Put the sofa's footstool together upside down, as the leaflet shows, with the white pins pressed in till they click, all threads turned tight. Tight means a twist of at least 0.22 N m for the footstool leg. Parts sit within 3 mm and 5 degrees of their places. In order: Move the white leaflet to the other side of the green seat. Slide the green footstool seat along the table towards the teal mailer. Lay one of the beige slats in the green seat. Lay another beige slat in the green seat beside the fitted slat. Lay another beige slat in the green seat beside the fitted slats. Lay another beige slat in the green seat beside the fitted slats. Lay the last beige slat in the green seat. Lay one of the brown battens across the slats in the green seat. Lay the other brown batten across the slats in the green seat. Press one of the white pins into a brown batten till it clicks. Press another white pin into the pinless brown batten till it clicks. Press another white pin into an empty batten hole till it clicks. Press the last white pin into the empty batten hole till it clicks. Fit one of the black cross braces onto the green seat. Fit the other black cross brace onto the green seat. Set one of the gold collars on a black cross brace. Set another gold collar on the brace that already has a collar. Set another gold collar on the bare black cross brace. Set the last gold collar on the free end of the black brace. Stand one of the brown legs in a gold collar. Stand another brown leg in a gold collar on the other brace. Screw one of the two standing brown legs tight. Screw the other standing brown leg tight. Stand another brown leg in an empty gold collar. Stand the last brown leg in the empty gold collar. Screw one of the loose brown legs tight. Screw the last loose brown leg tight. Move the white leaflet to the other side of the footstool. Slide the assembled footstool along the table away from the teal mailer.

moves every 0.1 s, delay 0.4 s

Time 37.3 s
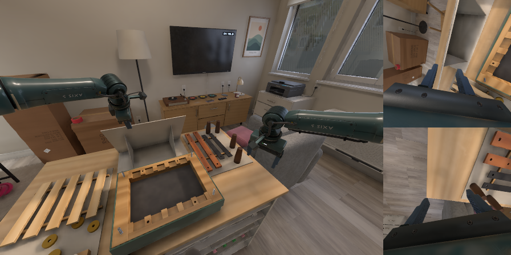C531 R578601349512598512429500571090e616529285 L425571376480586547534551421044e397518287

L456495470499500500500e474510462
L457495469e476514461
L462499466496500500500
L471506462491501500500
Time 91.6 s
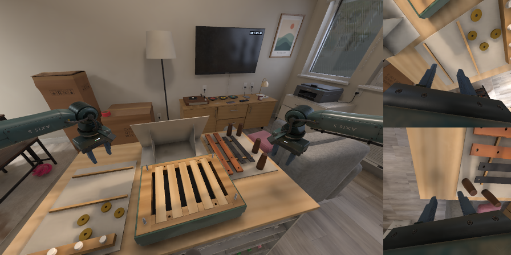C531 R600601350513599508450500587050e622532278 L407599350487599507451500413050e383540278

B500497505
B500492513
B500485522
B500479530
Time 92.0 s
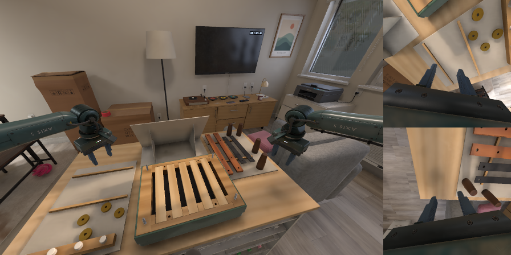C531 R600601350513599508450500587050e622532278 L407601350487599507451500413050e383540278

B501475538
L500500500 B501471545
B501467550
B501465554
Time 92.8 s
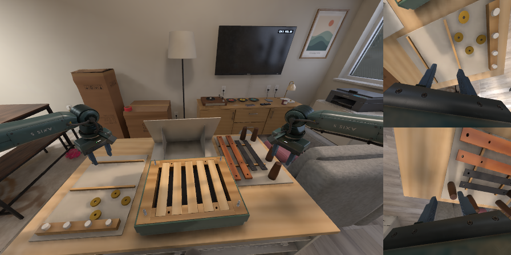C531 R600601350513599508450500587050e621532276 L407601350487599507451500413050e382540280

B501469547
B501473541
B501478534
B500483527
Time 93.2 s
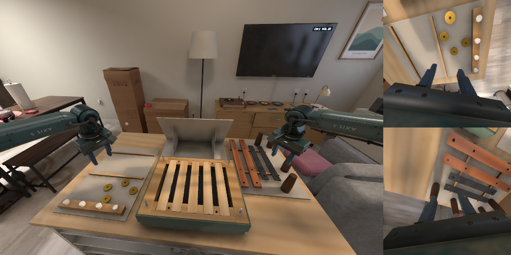C531 R600601350513599508450500587050e621532276 L407601350487599507451500413050e382540280

B500489518
hold
hold
hold
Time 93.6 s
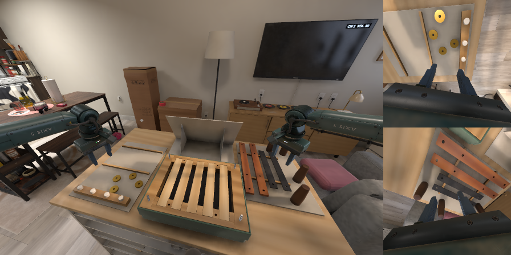C531 R600601350513599508450500587050e621532277 L407600350487599507451500413050e382540279

hold
hold
R499505503499495501497
R498510506498491501500
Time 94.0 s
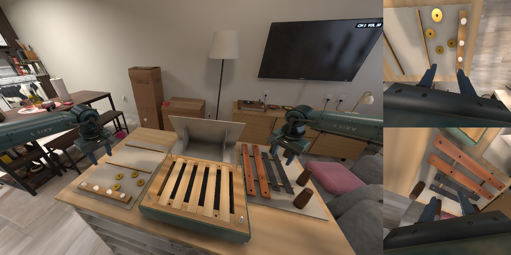C531 R600601350513599508450500587050e622532278 L407601350487599507451500413050e383540278

R497516509498486501500
R496519511498484502500
R495519511497482502500
R495519511497482502500
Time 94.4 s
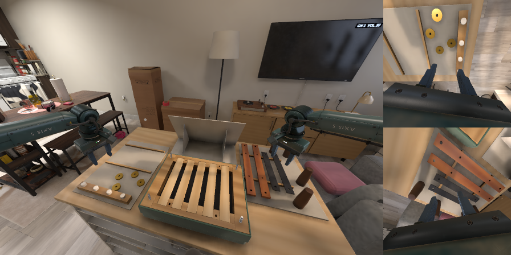C531 R600602350512599507446500584047e622532279 L407601350487599507451500413050e383540278

R496519511497482502500
R496520511498483503500
R496520511498482503500
R496521511497482502500
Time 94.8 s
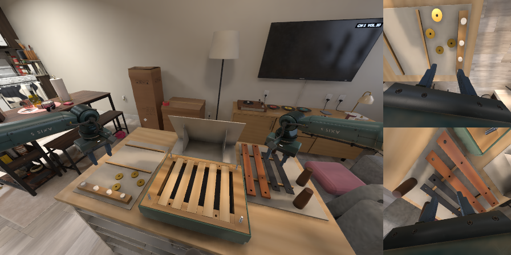C531 R598611355508600505426502567047e618537284 L407601350487599507451500413050e383540278

R496524511497483502500
R496528510498484502500
R498529507499488501500
R499526503499493500500
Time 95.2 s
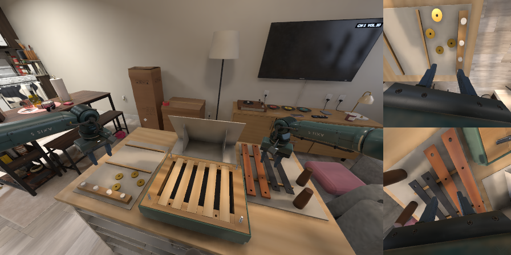C531 R597618360503600503412501548047e614541288 L407601350487599507451500413050e383540278

R500516501
hold
hold
hold
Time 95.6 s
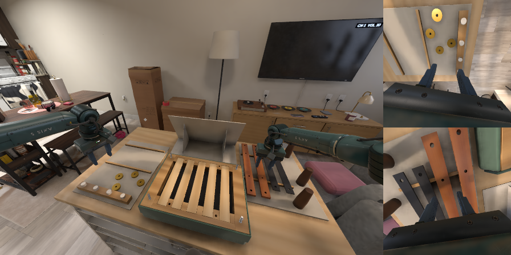C531 R596631363501600499404501529047e607550294 L407601350487599507451500413050e383540278

hold
R501509503500499500500
R502517505500498499500
R502520504
R501516502
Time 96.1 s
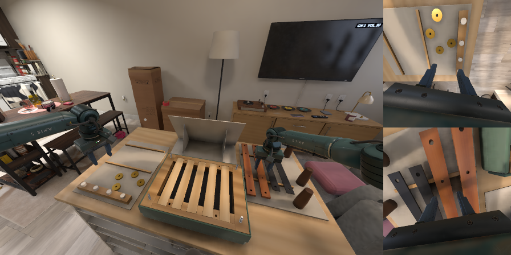C531 R596632363501600499404501529047e606551294 L407601350487599507451500413050e383540278

R500509500
R499503500
hold
R500500500500500500460
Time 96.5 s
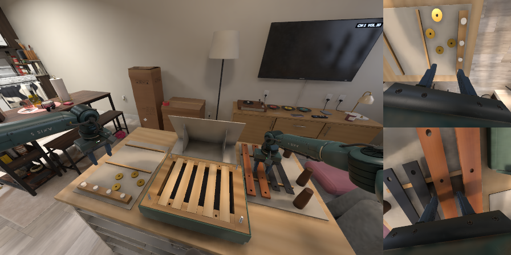C531 R597639365502600499404502527047e603555296 L407601350487599507451500413050e383540278

R500500500500500500460
R500500500500500500460
R500500500500500500464
hold
hold
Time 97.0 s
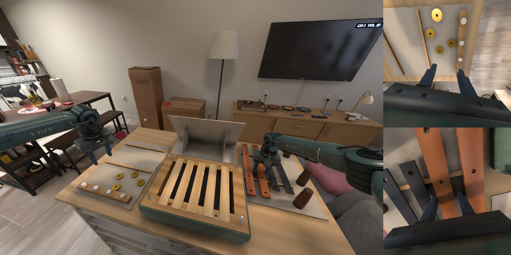C531 R596640365502600499404502527038e602556296 L407601350487599507451500413050e383540278

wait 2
R500485500
R500469500
R500454501500501500500e511473495
R497449500500502500500e509470496 Le500501500
R486450501500506500500e504471497
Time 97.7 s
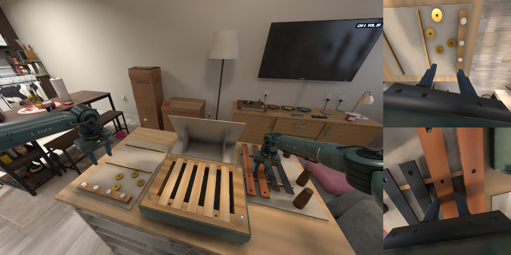C531 R596640365502600499404502527035e602556296 L407601350487599507451500413050e383540278

R476458501500512500500
R467473501499516500500
R463486502500518500500
R461495502500519500500
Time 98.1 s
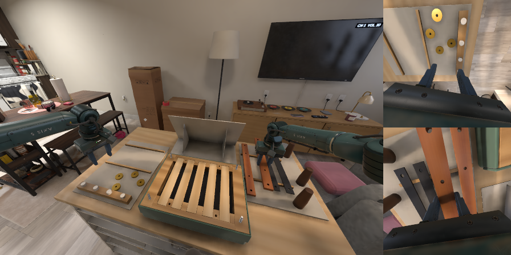C531 R595621365502600500404502529035e607543294 L407601350487599507451500413050e383541278

R461497503500519500500
R461497503500519500500
R461497503500518500500
R461497502500518500500
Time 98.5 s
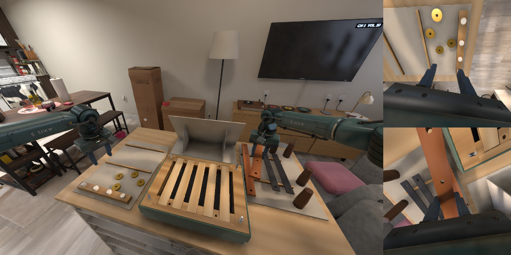C531 R583611365502600499412502548035e604539296 L407601350487599507451500413050e383541278

R462497502500519500500
R462497502501519500500
R462497502501519500500e475495510
R461497502500519500500
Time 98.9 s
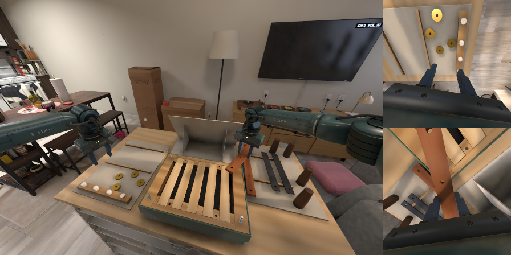C531 R567610367502600499429502570035e596538301 L407601350487599507451500413050e383541278

R461496502500519500500
R461497502500519500500
R462497502500519500500
R462497502500519500500
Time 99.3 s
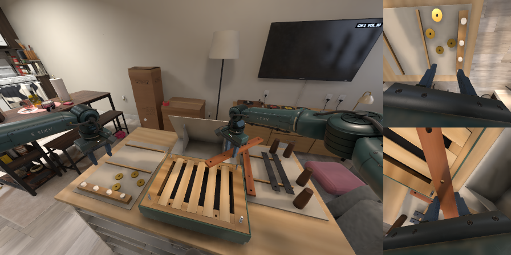C531 R549609368502600499454501589035e583537306 L407601350487599507451500413050e383541278

R462497502501519500500
R461497503501519500500
R461498503500519500500
R462502502500518500500
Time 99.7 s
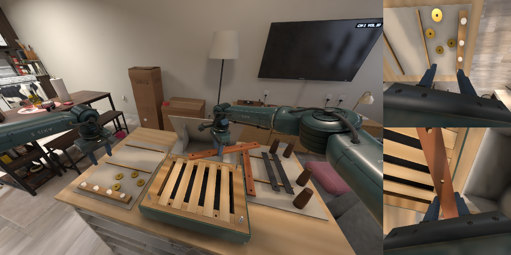C531 R534607369502600499477501597035e574537308 L407601350487599507451500413050e383541278

R466507501500517500500
R477515501500511500500
R490521501500505500500
R498516501
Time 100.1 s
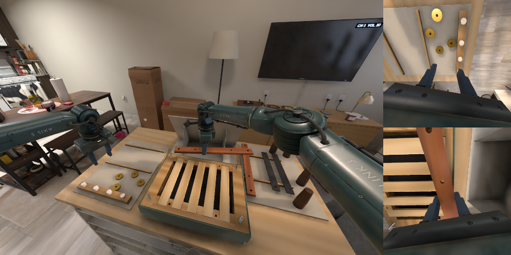C531 R518606370501600499506500600035e559539310 L407601350487599507451500413050e383541278

hold
hold
R500500500500500499500
hold
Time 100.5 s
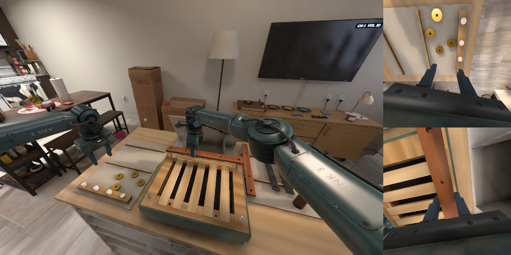C531 R508613371501600499523501597035e547546308 L407601350487599507451500413050e383541278

R500500499
hold
hold
R500502499500499500500
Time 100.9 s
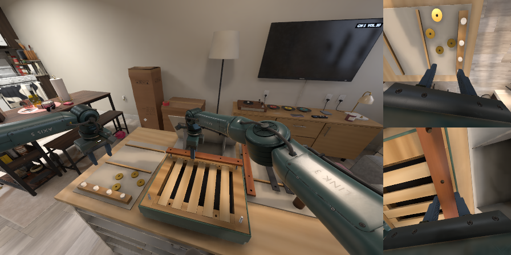C531 R508613371501600500523500597035e546546308 L407601350487599507451500413050e383541278

R499504498
R500507498501499500500
R500508499
R500509499
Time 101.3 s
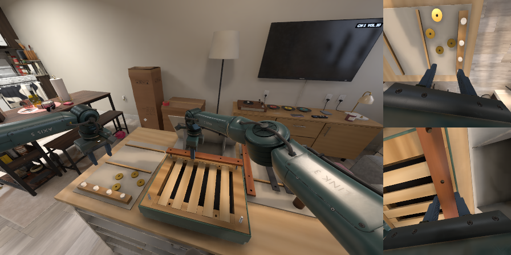C531 R508614370502600500523500597035e546546308 L407601350487599507451500413050e383541278

R500509499
R500505500
hold
hold
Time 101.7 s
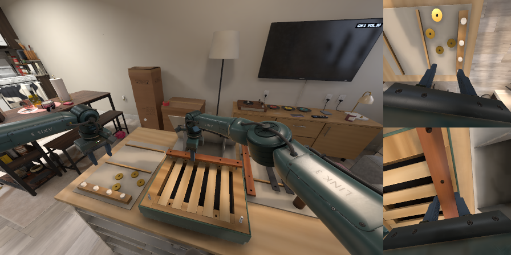C531 R507616370501600501521499598035e548546309 L407601350487599507451500413050e383541278

hold
R500505500
R500510500
R500513500
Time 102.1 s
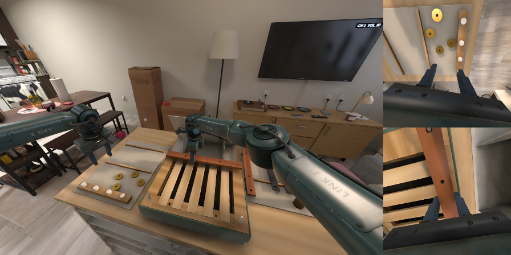C531 R507619370501600500521499598035e547548308 L407601350487599507451500413050e383541278

R500511500500500500510
R500506500500500500508
hold
R500500500
hold
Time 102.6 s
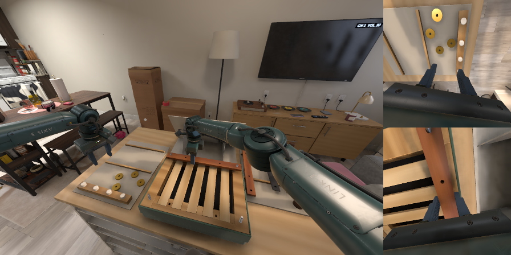C531 R507622370501600500521499598035e546550308 L407601350487599507451500413050e383541278

hold
R501485500500499500500
R504472500500497500506
R516474501501492499500
R526486501502485497500
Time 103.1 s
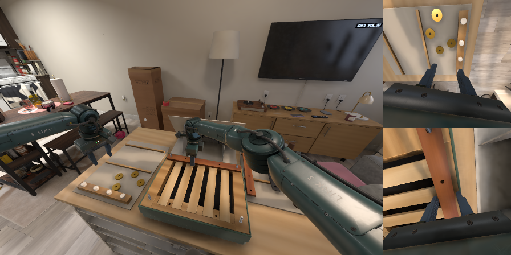C531 R507624370501600500521499598043e546551308 L407601350487599507451500413050e383541278

R533495502502482497500
R533499502502481497500
R534501501502481496500e527490500
R533501502502481496500
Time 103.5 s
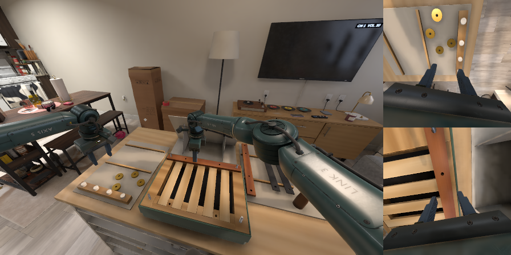C531 R512615370503600502513498599049e551545309 L407601350487599507451500413050e383541278

R533501502502481496500
R533501502502481497500
R533501502502481497500
R533501502502481496500
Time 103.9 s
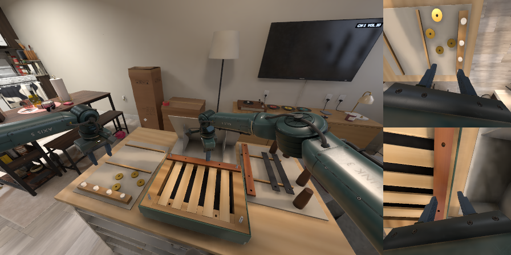C531 R526615371507600506485495599049e564541310 L407601350487599507451500413050e383541278

R533501502502481496500
R533501502502481496500
R533501502502482497500
R532501502502482496500
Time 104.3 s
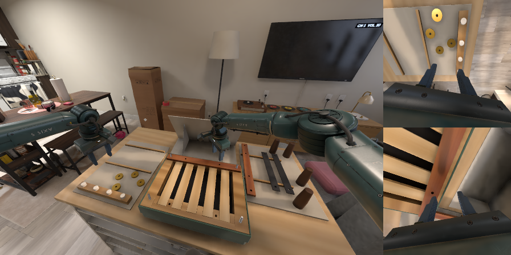C531 R540615371510599511458494590049e575538308 L407601350487599507451500413050e383541278

R532501503502481496500
R532501502502481496500
R533501502502481497500e522496489
R533501502502481497500
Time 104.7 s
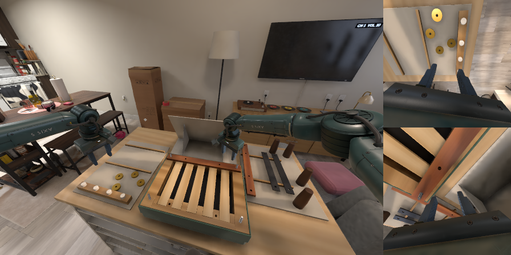C531 R555616372512598517432495573049e588537304 L407601350487599507451500413050e383541278

R532501503502481496500
R531505502502482496500
R528519502502483497500
R524532501502486497500
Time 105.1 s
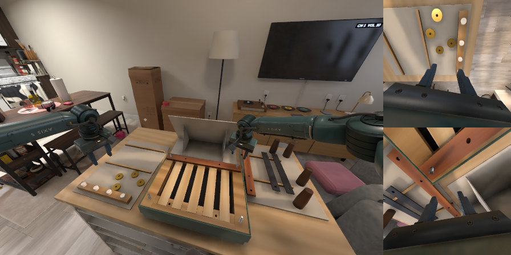C531 R567616373511597522416497554049e596536301 L407601350487599507451500413050e383541278

R515535501501491498500
R506529501
R501517500
R500506500
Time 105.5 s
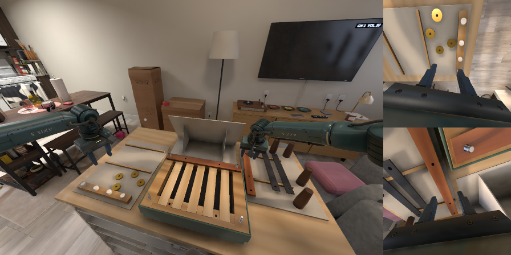C531 R580621374509596527405501530049e603538297 L407600350487599507451500413050e383541278

hold
hold
hold
R500509500
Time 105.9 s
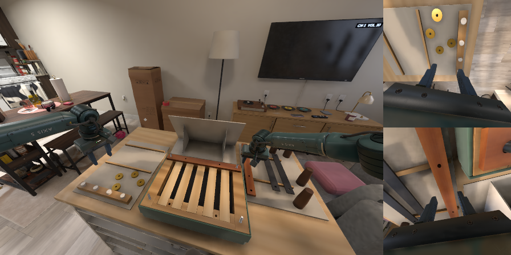C531 R583632374509596528403502525049e604545297 L407601350487599507451500413050e383541278

R500517501
R500520501
R499515500
R500509500
R500503500
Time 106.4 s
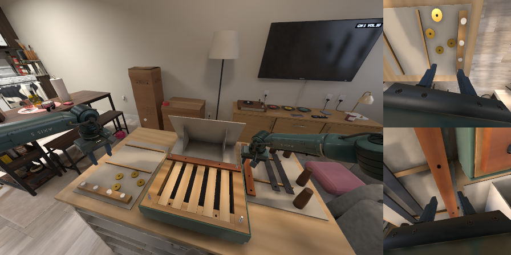C531 R583635374509596528403502525049e603547297 L407601350487599507451500413050e383541278

hold
R500499500500500500460
R500500500500500500460
R500500500500500500460
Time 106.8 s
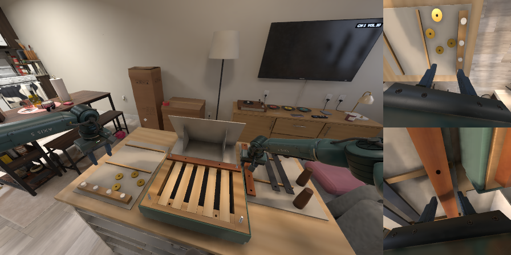C531 R583639374509596528403502525049e601550298 L407601350487599507451500413050e383541278

R500500500500500500463
hold
hold
hold
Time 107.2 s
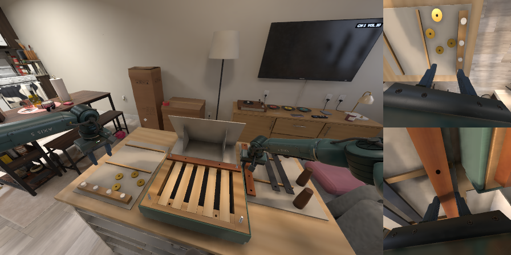C531 R583639374509596528403502525036e601550298 L407601350487599507451500413050e383541278

hold
R500485500 L500503498500495498484
R500469500 L501507495500490496500
R499454500 L501510492500486493500
R496449497500502500500e509470493 L501511491500483492500
R488450491500507500500e505467494 L502512491500482492500
R478458483500512500500 L502512491500482492500
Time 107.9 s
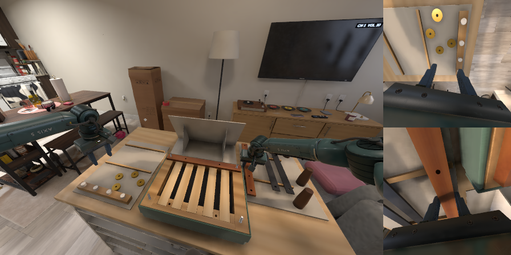C531 R583637374509596528403502525035e602548298 L407601349488599507453500412049e383541278

R470474477500516500500 L502512491500482492500
R466487475500518500500 L501512491501482492500
R464496474499519500500 L502512492501482492500
R464497474499519500500 L501512492500482492500
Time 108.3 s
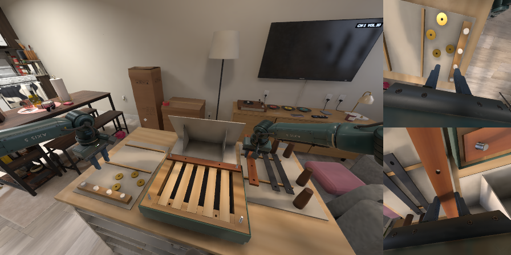C531 R579615371511596528405501532035e606533294 L408606346498600505478504402034e380544274

R464497473500519500500 L502512492500482492500e494501489
R464497473500519500500 L502512492500482491500
R464497473500520500500 L502511492500482491500
R464497473500520500500 L501513492500483492500
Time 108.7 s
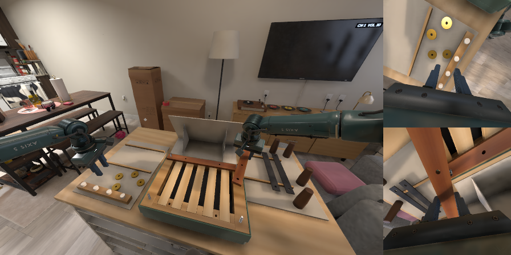C531 R567610362517595525415502553035e602529296 L408611342507600507502506400034e378545270

R464497473500519500500 L501516492500483492500
R464497473500519500500e473494509 L501520492500483493500
R464498473500519500500e471495509 L501524494500487495500
R464497473500519500500e471496508 L500525497500493496500
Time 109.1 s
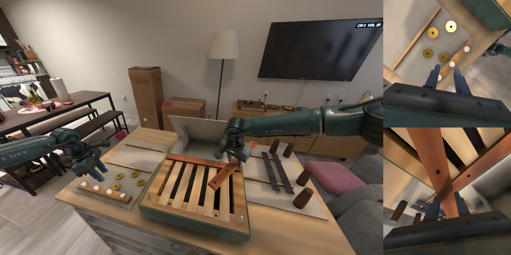C531 R552608351524595519433501574035e594526300 L409616339517598510529504404034e375546265

R464497473500520501500 L500517499500497498500
R464497473500520500500
R464497473500519500500
R464497473500519500500
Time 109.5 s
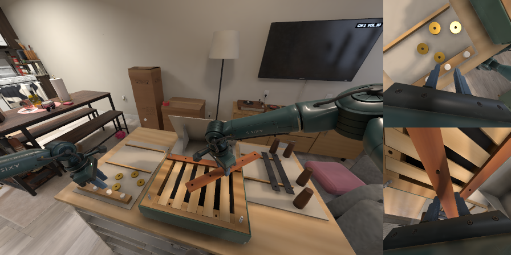C531 R534607338529595512460501592035e579524305 L410625336524596515552500414034e374549261

R463497472500519500500
R463498472500519500500
R464501473500519500500
R467505476500518500500
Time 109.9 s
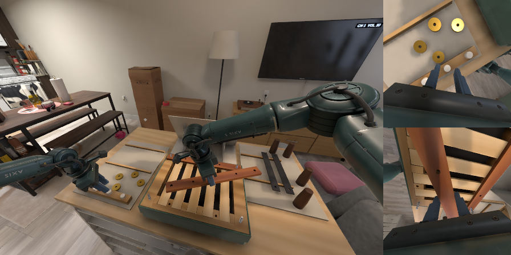C531 R521606329531595505484500599035e570524307 L410628336525596515553500415034e374550261

R478515484500512500500
R490522493
R498516498
hold
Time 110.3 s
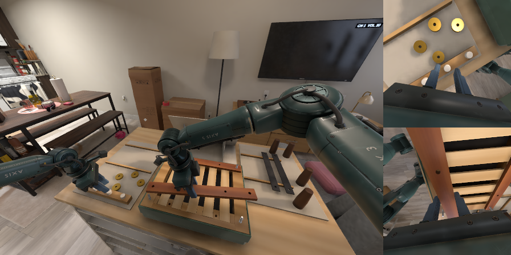C531 R505606317531595497512499599035e557526308 L410628336525596515553500415034e374550261

R500500500
hold
R500500501500501500500
hold
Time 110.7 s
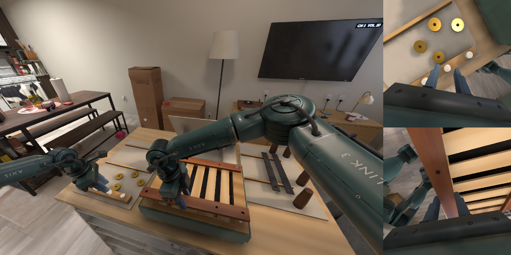C531 R499613313531595494522499597035e550530308 L410628336525596515553500415034e374550261

hold
hold
R502502499
R503504499
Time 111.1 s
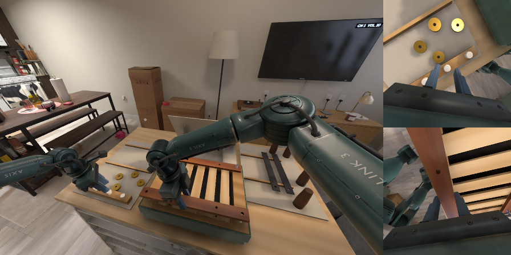C531 R499613313530595494523499597035e550531308 L410628336525596515553500415034e374550261

R502507500501500500500e500500500
R501508500e498501500
R500509500e498503500
R500509500
R500506500
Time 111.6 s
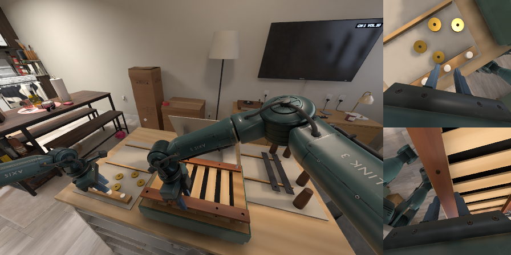C531 R500614313530595494523499597035e551531308 L410628336525596515553500415034e374550261

hold
hold
hold
R500504500 L501510499501500501500
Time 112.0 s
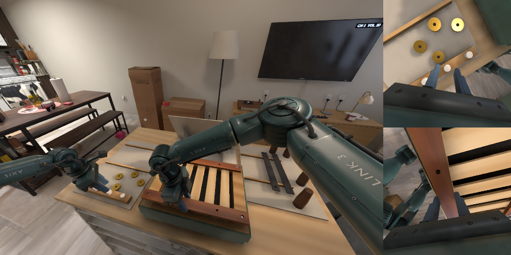C531 R500617313530595495523498597035e550532308 L410628336525596515553500415034e374550261

R500509500 L502519498
R500512500 L502521498
R500511500 L501516500
R500507500 L500509500
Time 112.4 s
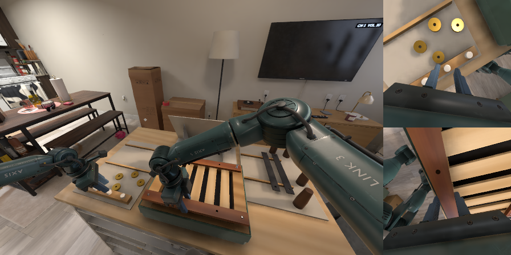C531 R500619313530595495523498597035e550533308 L410629336525596516553501415034e374550261

hold
hold
R500500500500500500510 L500500500500500500466
R500500500500500500508
